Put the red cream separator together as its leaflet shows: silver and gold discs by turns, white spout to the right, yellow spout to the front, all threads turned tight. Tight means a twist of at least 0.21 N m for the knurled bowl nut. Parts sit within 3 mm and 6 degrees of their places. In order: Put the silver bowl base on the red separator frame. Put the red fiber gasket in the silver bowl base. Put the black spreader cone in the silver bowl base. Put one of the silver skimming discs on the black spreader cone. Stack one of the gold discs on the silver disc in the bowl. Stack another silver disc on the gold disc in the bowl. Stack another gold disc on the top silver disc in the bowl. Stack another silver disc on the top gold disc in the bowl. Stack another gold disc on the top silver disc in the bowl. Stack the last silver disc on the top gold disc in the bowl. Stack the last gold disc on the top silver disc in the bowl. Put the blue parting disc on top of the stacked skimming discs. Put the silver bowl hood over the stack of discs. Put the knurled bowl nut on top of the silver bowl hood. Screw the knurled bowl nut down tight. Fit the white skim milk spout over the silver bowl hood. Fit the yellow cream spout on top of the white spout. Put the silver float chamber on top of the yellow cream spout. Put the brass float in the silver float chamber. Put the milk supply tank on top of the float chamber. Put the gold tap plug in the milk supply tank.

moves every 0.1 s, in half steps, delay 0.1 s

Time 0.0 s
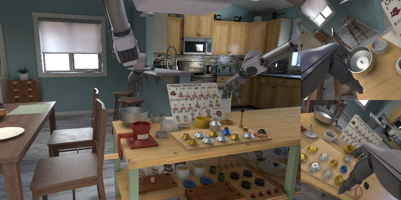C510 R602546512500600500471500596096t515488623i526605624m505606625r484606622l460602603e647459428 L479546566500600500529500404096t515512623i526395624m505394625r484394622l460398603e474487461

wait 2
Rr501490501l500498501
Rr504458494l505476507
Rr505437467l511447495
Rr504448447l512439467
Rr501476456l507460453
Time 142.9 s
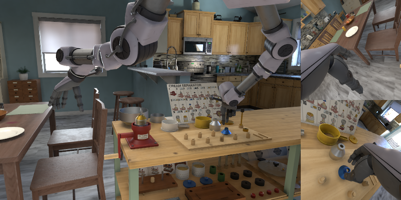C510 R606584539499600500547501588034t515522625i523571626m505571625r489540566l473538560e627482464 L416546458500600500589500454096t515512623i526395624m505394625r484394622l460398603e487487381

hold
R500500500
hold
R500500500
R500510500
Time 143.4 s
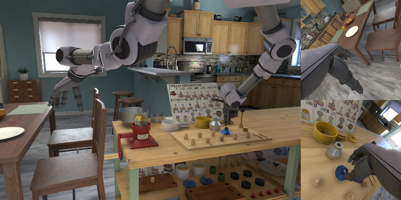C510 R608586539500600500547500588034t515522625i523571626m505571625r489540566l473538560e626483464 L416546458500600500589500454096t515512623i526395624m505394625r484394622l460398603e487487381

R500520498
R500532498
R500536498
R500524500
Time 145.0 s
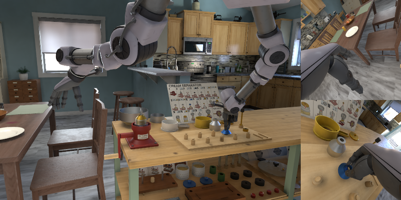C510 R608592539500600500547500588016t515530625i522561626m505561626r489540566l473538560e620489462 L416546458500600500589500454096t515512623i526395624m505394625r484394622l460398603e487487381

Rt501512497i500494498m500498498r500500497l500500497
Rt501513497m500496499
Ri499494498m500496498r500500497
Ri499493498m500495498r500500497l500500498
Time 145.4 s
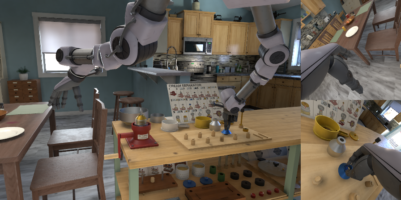C510 R608593539500600500547500588013t515533624i522560626m505561625r489540563l473538557e620489462 L416546458500600500589500454096t515512623i526395624m505394625r484394622l460398603e487487381

Rl500500498
Rr500500497l500500498
Rt502511497r500501497l500500498
R500498500
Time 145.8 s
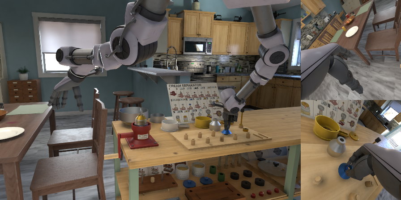C510 R608593539500600500547500588013t515532624i522560626m505561625r489540560l473538555e620489462 L416546458500600500589500454096t515512623i526395624m505394625r484394622l460398603e487487381

R500486500r500501497l500501498
R500472500
R500460502r500501498l500501498
R496454499t501512497
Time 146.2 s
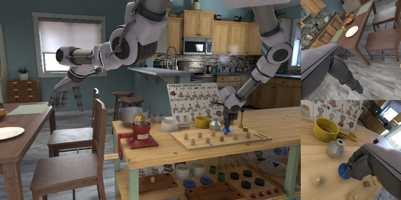C510 R608589539500600500547500588013t515532624i522560626m505561625r488542557l473538553e622486462 L416546458500600500589500454096t515512623i526395624m505394625r484394622l460398603e487487381

R471444494500494500500r500501499l500501499
R444440489500490500500t501512496l500501499
R415440484498484500500
R399442480498482500500
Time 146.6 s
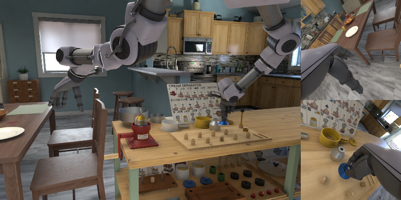C510 R601577537500600500543500590013t515533624i522560626m505561625r488543556l472539551e630478465 L416546458500600500589500454096t515512623i526395624m505394625r484394622l460398603e487487381

R388446478500480500500
R384450476500478500500
R382454475500478500500
R384456476498478500500
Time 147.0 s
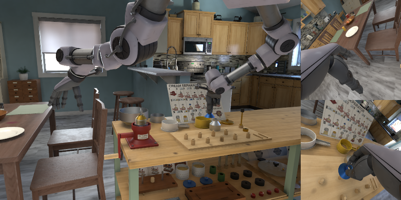C510 R578566533500600500529500596013t515533624i522560626m505561625r488543556l472540551e629477467 L416546458500600500589500454096t515512623i526395624m505394625r484394622l460398603e487487381

R382460477498478500500
R380462477500478500500
R380464475500478502500
R378466475500478502500
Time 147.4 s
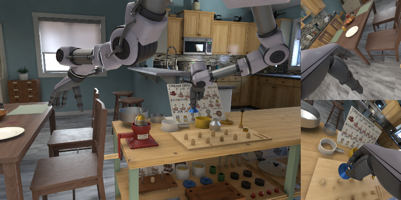C510 R553558528501600500514500599013t515533624i522560626m505561625r488543556l472540551e620488463 L416546458500600500589500454096t515512623i526395624m505394625r484394622l460398603e487487381

R380470477500478500500
R378472475500478500500
R378474475500478500500
R380478475500478500500
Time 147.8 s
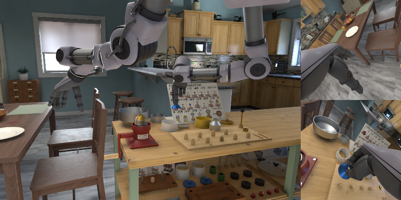C510 R528551523500600500499500600013t515533624i522560626m505561625r488543556l472540551e601502455 L416546458500600500589500454096t515512623i526395624m505394625r484394622l460398603e487487381

R378482475500476500500
R374484474500476502500
R378488475500478502500
R384494476500480500500
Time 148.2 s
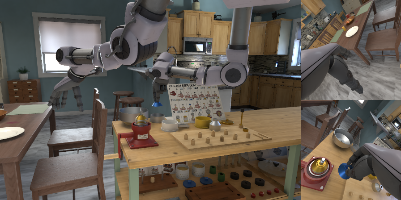C510 R503548518500600500482500598013t515533624i522560626m505561625r488543556l472540551e577508447 L416546458500600500589500454096t515512623i526395624m505394625r484394622l460398603e487487381

R407502481500482500500
R434506486500488502500
R471506494500494502500
hold
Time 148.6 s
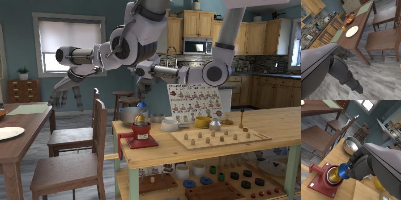C510 R486548515500600500472500596013t515533624i522560626m505561625r488543556l472540551e559508443 L416546458500600500589500454096t515512623i526395624m505394625r484394622l460398603e487487381

hold
hold
hold
hold
R502504498500500504500
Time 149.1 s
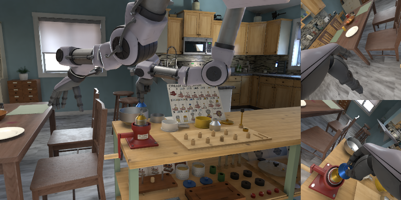C510 R485548515500600500471500596013t515533624i522560626m505561625r488543556l472540551e558508443 L416546458500600500589500454096t515512623i526395624m505394625r484394622l460398603e487487381

R501510496503500508500t502511497i499492497m500495498l500501500
R503526496503500508500
R502540498
R500548500
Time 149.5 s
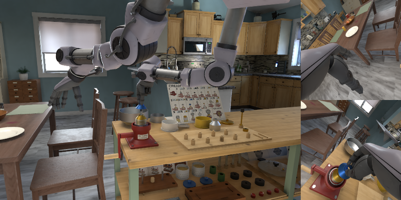C510 R485552514496600502471497596013t515532624i522560625m505561625r488543556l472540551e560509441 L416546458500600500589500454096t515512623i526395624m505394625r484394622l460398603e487487381

R500548500
R500544500
R500540500t501509498i500494499m500497499
R500524500t500503499i500498499m500499499
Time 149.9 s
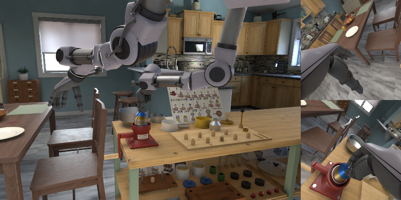C510 R485561514496600502471497596013t516532624i522560625m505560625r488543556l472541551e561509441 L416546458500600500589500454096t515512623i526395624m505394625r484394622l460398603e487487381

R500510500t500499500i500501500m500501500
hold
Rt500499500i500501500m500501500
Ri500501500m500501500
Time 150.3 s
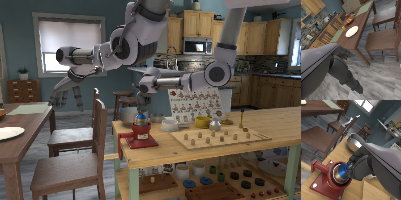C510 R485563514495600502471497596016t515530625i522561626m505562625r488543556l472541551e560509441 L416546458500600500589500454096t515512623i526395624m505394625r484394622l460398603e487487381

Rt500497500i500503500m500503500
Rt500494500i501507500m500507500r500499503l500499502
Ri501507500r500499505l501498505
Rr500499506l501497506
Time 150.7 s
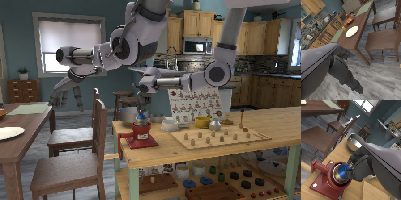C510 R485563514495600502471497596025t515527625i522566626m505566625r488542557l472540552e560509441 L416546458500600500589500454096t515512623i526395624m505394625r484394622l460398603e487487381

Rr500499506l500498506
Rr500499505
Rr500499504
Rl500500501
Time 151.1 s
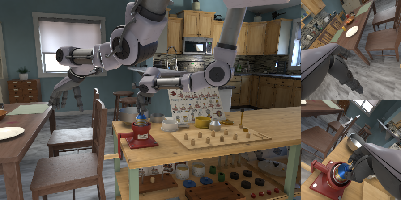C510 R485563514495600502471497596030t515524625i522570626m505569625r489541564l473537559e560509441 L416546458500600500589500454096t515512623i526395624m505394625r484394622l460398603e487487381

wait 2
R500488500
R500472500
R500452500
R506442503t500499500i500501500m500502500
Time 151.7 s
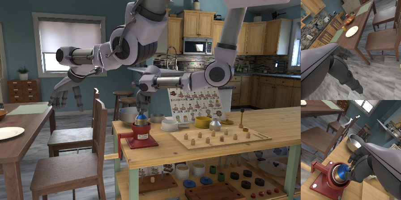C510 R485561514495600502471497596030t515524625i522570626m505569625r489540566l473537559e561509441 L416546458500600500589500454096t515512623i526395624m505394625r484394622l460398603e487487381

R536456516500506498500t500495500i500505500m500505500
R572480529500510498500t500493500i501507500m500507500
R602504542498514498500
R615518548498514498500
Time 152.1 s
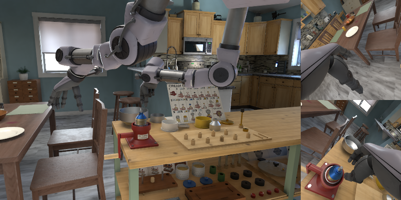C510 R492552517496600502475497597038t515520625i523574626m505574625r489540566l473537559e567509444 L416546458500600500589500454096t515512623i526395624m505394625r484394622l460398603e487487381

R617524550500516498500
R621528551500516498500
R619530550500516498500
R619530552500516498500
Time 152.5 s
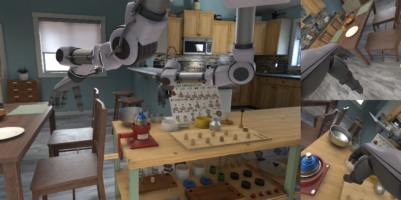C510 R516557527497600501485498599044t515517625i523577626m505576625r489540566l473537559e588506453 L416546458500600500589500454096t515512623i526395624m505394625r484394622l460398603e487487381

R621530551500516498500
R621530551500516498500
R619530550500516498500
R617530550500516500500
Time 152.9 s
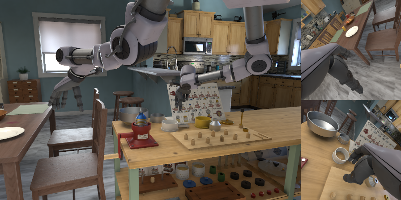C510 R541563537498600501496499600044t515517625i523577626m505576625r489540566l473537559e607496463 L416546458500600500589500454096t515512623i526395624m505394625r484394622l460398603e487487381

R619530550500516500500
R619530550500516498500
R617530548500516498500
R617530550500516498500
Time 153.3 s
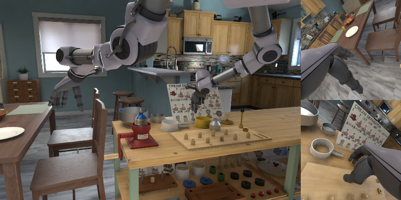C510 R566569547499600501508499600044t515517625i523577626m505576625r489540566l473537559e618485470 L416546458500600500589500454096t515512623i526395624m505394625r484394622l460398603e487487381

R617530548500516498500
R615530548500516498500
R589528537500512498500
R562524526500508500500
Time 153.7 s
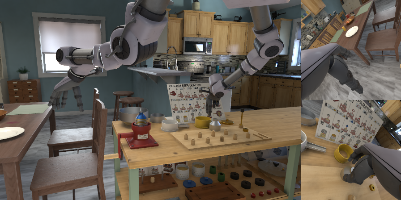C510 R587575556500600500518500598044t515517625i523577626m505576625r489540566l473537559e620481474 L416546458500600500589500454096t515512623i526395624m505394625r484394622l460398603e487487381

R530516510500504500500
hold
hold
hold
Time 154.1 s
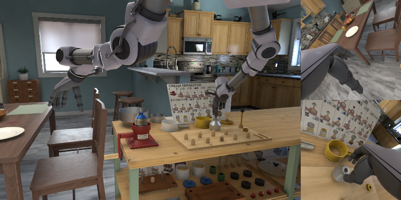C510 R598579560500600500523500597044t515517625i523577626m505576625r489540566l473537559e618482475 L416546458500600500589500454096t515512623i526395624m505394625r484394622l460398603e487487381

R500510500
R500520500
R500534500
R500536500
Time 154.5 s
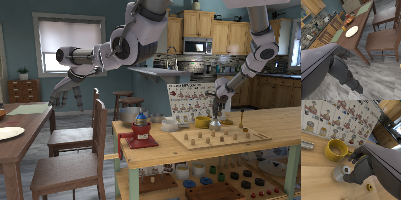C510 R598581560500600500523500597044t515517625i523577626m505576625r489540566l473537559e616484474 L416546458500600500589500454096t515512623i526395624m505394625r484394622l460398603e487487381

R498526498
hold
hold
Rt500503500i500497500m500499500
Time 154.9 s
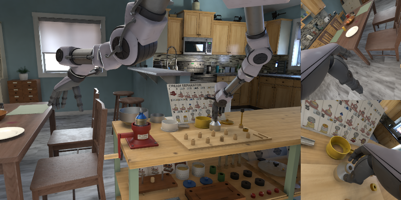C510 R598586560500600500523500597044t515517625i523577626m505576625r489540566l473537559e611488473 L416546458500600500589500454096t515512623i526395624m505394625r484394622l460398603e487487381

Rt500506500i499494500m500495500
Rt500510500i499491500m500492500
Rt500511500i499490500m500489500
Rt500510500i499494500m500489500
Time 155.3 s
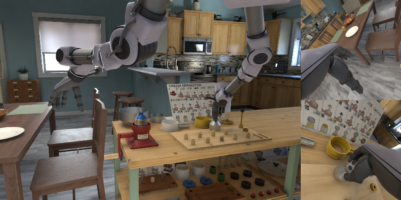C510 R598586560500600500523500597034t515523625i523571626m505572625r489540566l473537559e611488473 L416546458500600500589500454096t515512623i526395624m505394625r484394622l460398603e487487381

Rt500499500i499493500m500495500
Rt500504498i500497499m500499499
R500502500t501511496i500495498m500497497r500500497l500500498
Rt502518495i500495497m500496497
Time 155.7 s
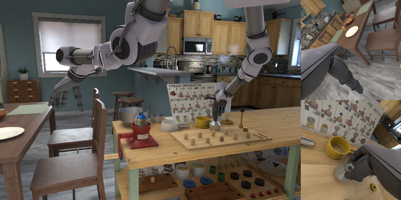C510 R598586560500600500523500597026t515525625i522565626m505566626r489540566l473537559e611488473 L416546458500600500589500454096t515512623i526395624m505394625r484394622l460398603e487487381

Rt502516496i500494498r500500497l500500497
Ri499493498m500494498r500500497
Rt501513497i499492498l500500498
Rr500500497l500500498
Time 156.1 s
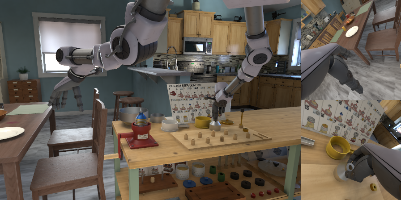C510 R598586560500600500523500597024t515528624i522566625m505567625r489540562l473537556e610488473 L416546458500600500589500454096t515512623i526395624m505394625r484394622l460398603e487487381

R500496500
R502480500r500501497l500500498
R496460499
R473440491r500501498l500501498
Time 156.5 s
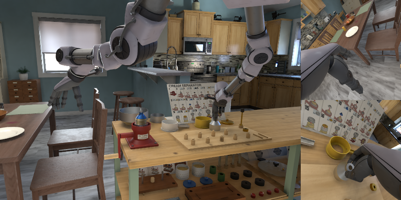C510 R598585560500600500523500597024t515528624i522566625m505567625r489541559l473537554e612487473 L416546458500600500589500454096t515512623i526395624m505394625r484394622l460398603e487487381

R441430477
R413428465r500501498l500501498
R396430457
R387434454
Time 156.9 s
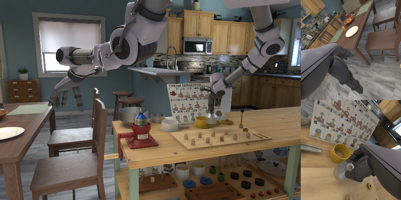C510 R588571556500600500523500597024t515528624i522566625m505567625r488542557l473538552e622478476 L416546458500600500589500454096t515512623i526395624m505394625r484394622l460398603e487487381

R383438454r500501500l500501499
R381444454
R377446453
R379450451
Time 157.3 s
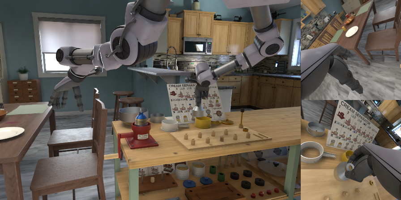C510 R565559547500600500523500597024t515528624i522566625m505567625r488543556l472539551e620480475 L416546458500600500589500454096t515512623i526395624m505394625r484394622l460398603e487487381

R377452451
R375456449
R375460451
R377462449
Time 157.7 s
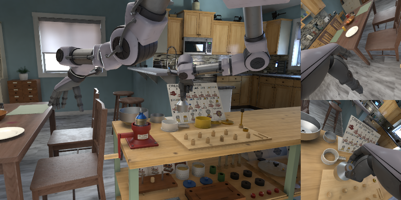C510 R540549537500600500523500597024t515528624i522566625m505567625r488543556l472539551e603496467 L416546458500600500589500454096t515512623i526395624m505394625r484394622l460398603e487487381

R375464449
R377470449
R375472449
R375478449
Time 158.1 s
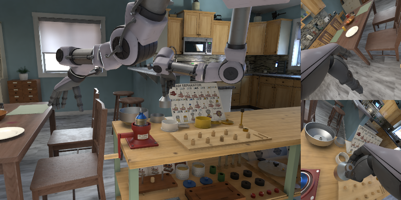C510 R514541526500600500523500597024t515528624i522566625m505567625r488543556l472539551e574507455 L416546458500600500589500454096t515512623i526395624m505394625r484394622l460398603e487487381

R377484451
R400494460
R430502471
R466504486
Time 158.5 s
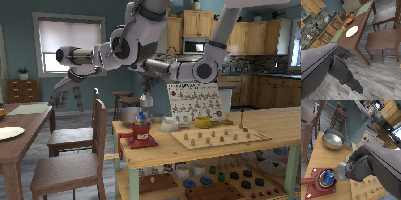C510 R489538517500600500522500597024t515528624i522566625m505567625r488543556l472539551e548506444 L416546458500600500589500454096t515512623i526395624m505394625r484394622l460398603e487487381

R487502496
hold
hold
hold
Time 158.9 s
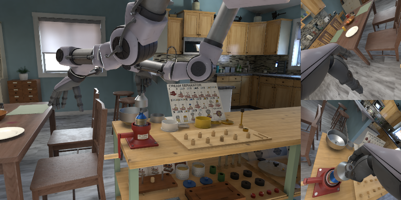C510 R485539515500600500523500597024t515528624i522566625m505567625r488543556l472539551e544505443 L416546458500600500589500454096t515512623i526395624m505394625r484394622l460398603e487487381

hold
R500504498498500500500
R500510498496500500500
R500522498
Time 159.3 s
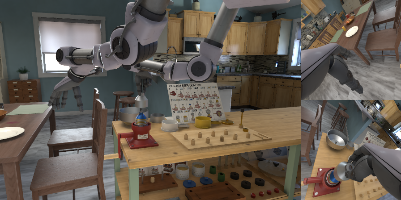C510 R485539515500600499522501597024t515528624i522566625m505567625r488543556l472539551e544505443 L416546458500600500589500454096t515512623i526395624m505394625r484394622l460398603e487487381

R500534500
R500544500
R500544500
R500544500
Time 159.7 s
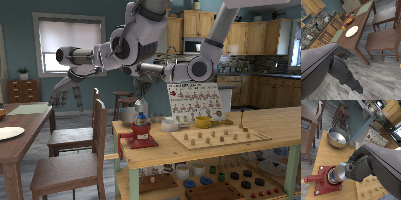C510 R485544514500600498522502597024t515528624i522566625m505567625r488543556l472539551e545505443 L416546458500600500589500454096t515512623i526395624m505394625r484394622l460398603e487487381

R500542500
R500542500
R500544500
R500542500
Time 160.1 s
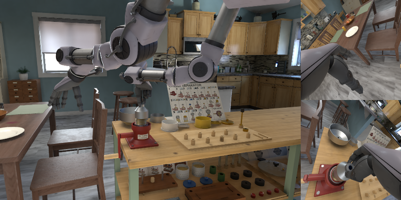C510 R485553514500600498522502597024t515528624i522566625m505567625r488543556l472539551e546505443 L416546458500600500589500454096t515512623i526395624m505394625r484394622l460398603e487487381

R500538502t501510498i500495499m500495499l500501500
R500522502t500504500i500498500m500498500
Rt500499500i500501500m500501500l500499500
Rl500499500
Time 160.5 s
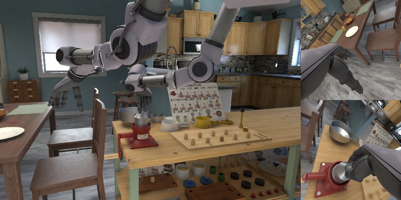C510 R485562515500600498523502597025t515527625i522566625m505567625r488543556l472540551e546505443 L416546458500600500589500454096t515512623i526395624m505394625r484394622l460398603e487487381

Ri500501500m500501500
Rt500500499i500501500m500501500
Rt500497500i500503500m500503500
Rt500493500i501507500m500507500r500499503l500499502
Rt500493500m500506500r500499505l500499504
Rt500496500m500503500r500499505l501498505
